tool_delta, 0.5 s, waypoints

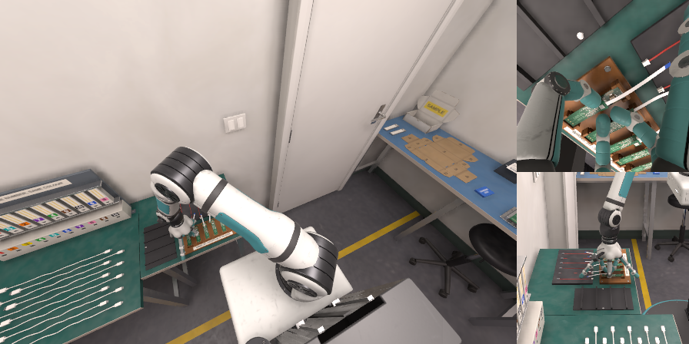R -354 905 334, 0 100 0, 92 0 40, 18, tips 0 -17 133, 112 -36 130, 10 14 133, -10 14 133, -111 -36 131. Base. Camera 1731, 0 77 63, 100 0 0

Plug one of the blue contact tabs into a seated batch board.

R501500474500500500501t500499500i501499499m500500500r500500500l498499498 B500500500
